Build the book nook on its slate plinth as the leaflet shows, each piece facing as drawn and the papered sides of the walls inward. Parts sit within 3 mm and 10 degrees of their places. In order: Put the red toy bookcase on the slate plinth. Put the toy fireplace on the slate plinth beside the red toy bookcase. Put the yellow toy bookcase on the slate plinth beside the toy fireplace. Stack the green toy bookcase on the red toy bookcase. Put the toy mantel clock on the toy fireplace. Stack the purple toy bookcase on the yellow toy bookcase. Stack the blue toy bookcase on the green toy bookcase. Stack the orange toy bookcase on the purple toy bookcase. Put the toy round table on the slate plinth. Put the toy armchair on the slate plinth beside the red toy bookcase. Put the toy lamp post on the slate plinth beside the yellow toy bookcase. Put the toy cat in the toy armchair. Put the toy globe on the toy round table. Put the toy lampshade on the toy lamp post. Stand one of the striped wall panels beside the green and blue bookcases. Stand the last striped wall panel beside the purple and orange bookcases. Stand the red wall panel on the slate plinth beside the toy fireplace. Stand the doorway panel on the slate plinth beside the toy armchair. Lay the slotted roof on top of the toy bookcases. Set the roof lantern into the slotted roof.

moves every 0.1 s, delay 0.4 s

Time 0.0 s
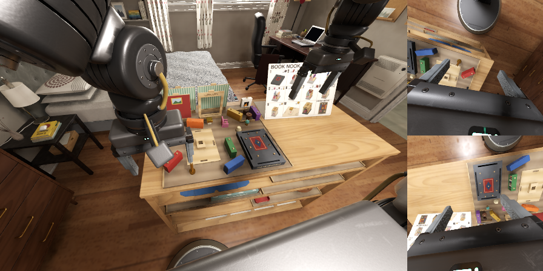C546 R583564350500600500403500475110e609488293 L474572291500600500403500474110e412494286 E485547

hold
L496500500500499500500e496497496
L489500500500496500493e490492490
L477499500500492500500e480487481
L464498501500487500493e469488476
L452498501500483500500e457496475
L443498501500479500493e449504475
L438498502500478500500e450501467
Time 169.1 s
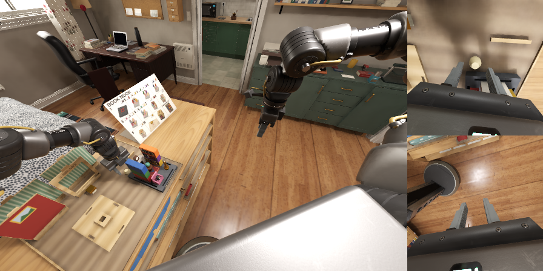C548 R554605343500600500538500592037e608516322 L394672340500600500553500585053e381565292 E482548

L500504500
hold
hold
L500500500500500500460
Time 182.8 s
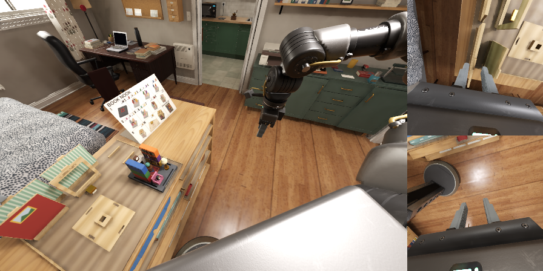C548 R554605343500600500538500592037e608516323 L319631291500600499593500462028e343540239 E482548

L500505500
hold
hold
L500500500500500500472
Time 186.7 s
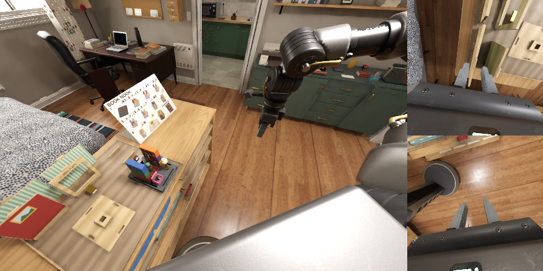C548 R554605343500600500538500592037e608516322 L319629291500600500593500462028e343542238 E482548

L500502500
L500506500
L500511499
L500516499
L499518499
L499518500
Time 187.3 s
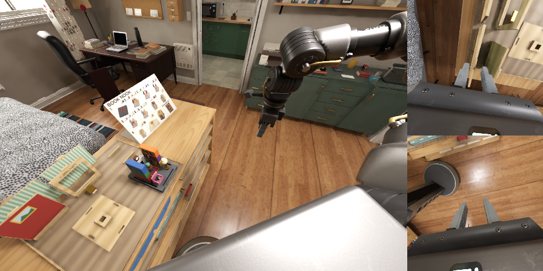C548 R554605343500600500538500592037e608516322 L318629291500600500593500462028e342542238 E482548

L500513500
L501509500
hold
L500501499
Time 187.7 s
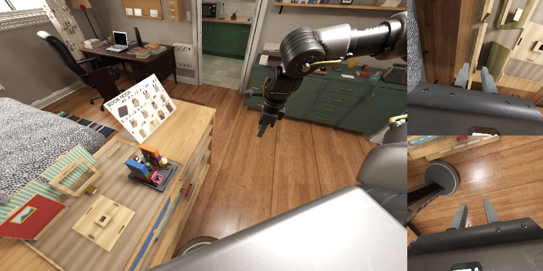C548 R554605343500600500538500592037e608516322 L318636291500600500592500462028e342546239 E482548

hold
L500500500500500500472
hold
L500500500
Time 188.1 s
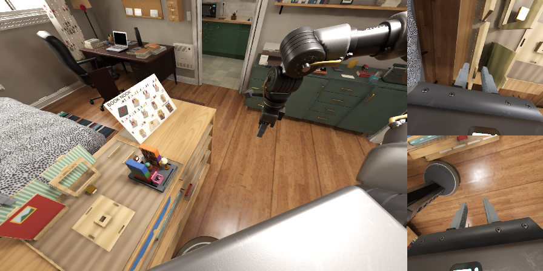C548 R554605343500600500538500592037e608516322 L318639291500600500592500462028e342547239 E482548

hold
hold
hold
hold
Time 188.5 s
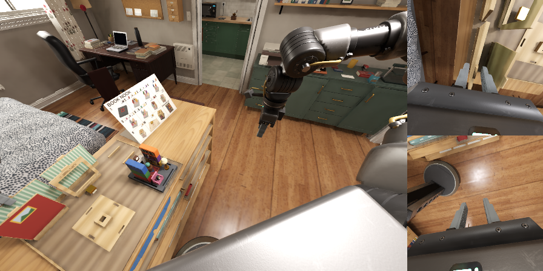C548 R554605343500600500538500592037e608516322 L318639291500600500592500462013e342547239 E482548

hold
L500498500
L500494500
L500487500
L501481500
L501471499
L501462499
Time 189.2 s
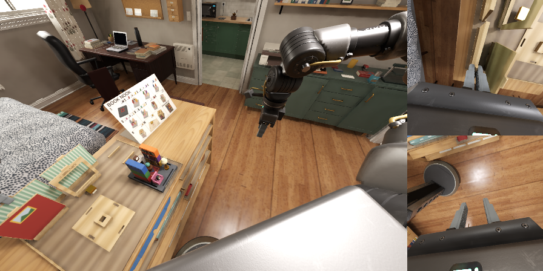C548 R554605343500600500538500592037e608516322 L318639291500600500592500462005e342547239 E482548

L500452500
L500446500e505471498
L500442501e508465500
L502442501e511461502
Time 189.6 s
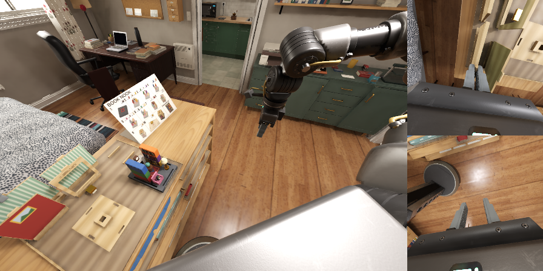C548 R554605343500600500538500592037e608516322 L318632291500600500593500462005e342544238 E482548

L504444501500498500500e514458503
L509449502500496500500e515460503
L521461505500491500500e513468500
L534475509500486500500e509478497
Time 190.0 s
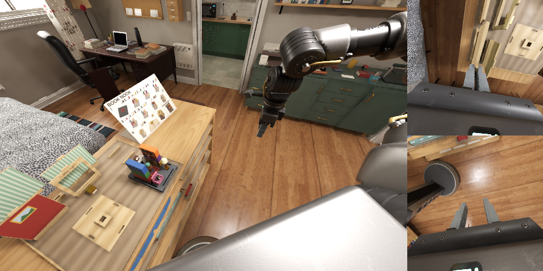C548 R554605343500600500538500592037e608516322 L318612291500600500592500462005e344533237 E482548

L548490512500480500500e504489496
L557499516501475500500e504490498
L564506517501472500500e504494504
L566507518501472499500e504497510
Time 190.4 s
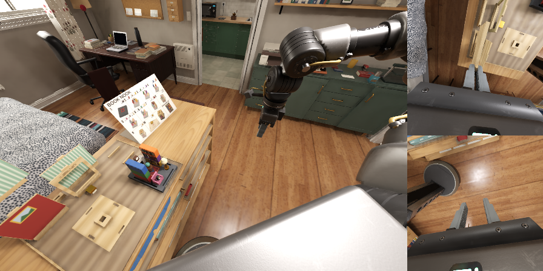C548 R554605343500600500538500592037e608516322 L322591292500600501595500468005e349517237 E482548

L567509518501472499500e505500517
L566511517501472499500e508500523
L564516517501472499500e510502529
L563520517501473499500e512504534
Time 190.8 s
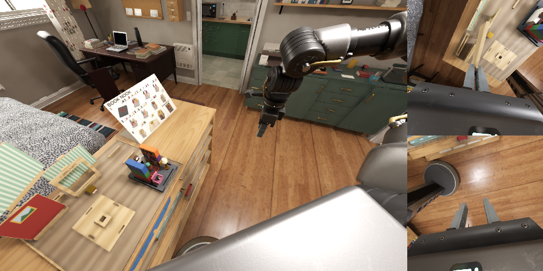C548 R554605343500600500538500592037e608516322 L344590298499600501600501500005e351513237 E482548

L563525517501473499500e516506540
L562528517501474500500
L561530517501474500500
L561530517501474500500
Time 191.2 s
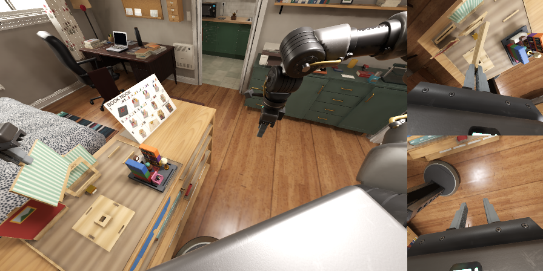C548 R554605343500600500538500592037e608516322 L370594304498600502592501538005e354513245 E482548

L559530516501475499500
L556531514501476500500e535516547
L547533512500480500500e532519541
L535534510500485500500e527522533
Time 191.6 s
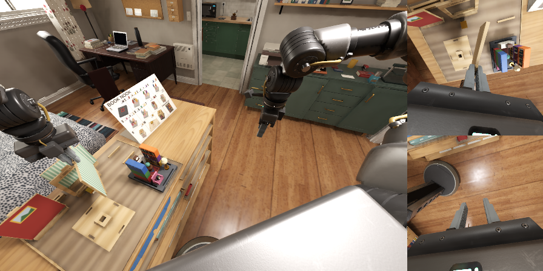C548 R554605343500600500538500592037e608516322 L395605310497600502572501569005e362515263 E482548

L523533509500490499500
L512529509
L506522509
L504514508501500500500
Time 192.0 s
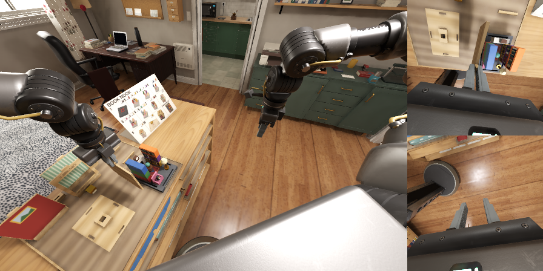C548 R554605343500600500538500592037e608516322 L418619316496600501544501590005e378525284 E482548

L503507507
L502503505
hold
L501500501
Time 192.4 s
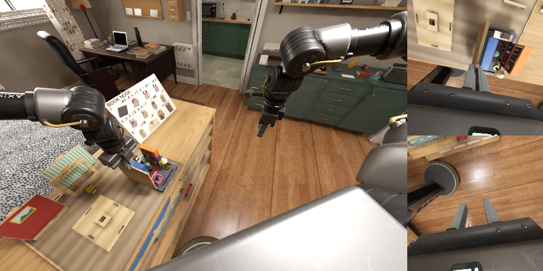C548 R554605343500600500538500592037e608516322 L424630320496600501538500592005e382532290 E482548

hold
hold
hold
hold
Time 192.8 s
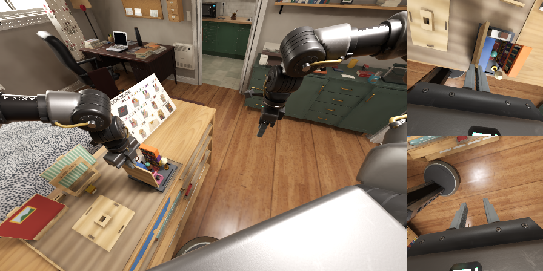C548 R554605343500600500538500592037e608516322 L424631322496600502538500592005e383533290 E482548

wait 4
L499500500
L500501501500499500500
L500502501
L500502501
L500503500
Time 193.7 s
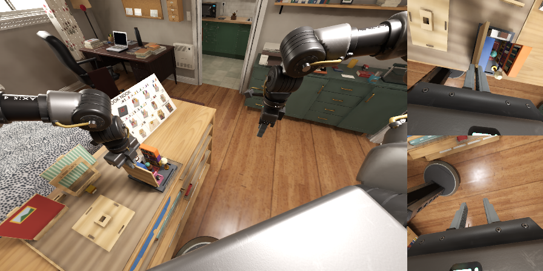C548 R554605343500600500538500592037e608516322 L425632322496600502538500592005e383533291 E482548

L500504500
L502504499
L503503498
L501503499499500499500
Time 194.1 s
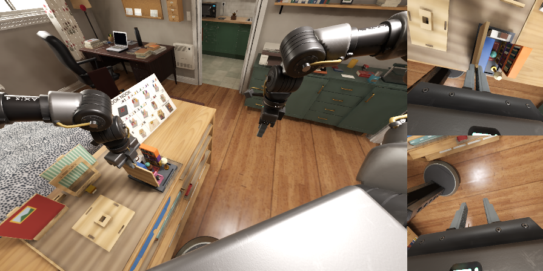C548 R554605343500600500538500592037e608516322 L424632323496600502537500593005e383534291 E482548

L497503501499500497500
L495504501499500496500
L496506501499500497500
L498507501
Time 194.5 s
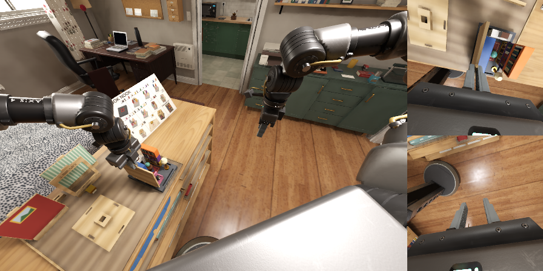C548 R554605343500600500538500592037e608516322 L425634322496600502537500593005e384535291 E482548

L499507500
L500505500
L500503500
hold
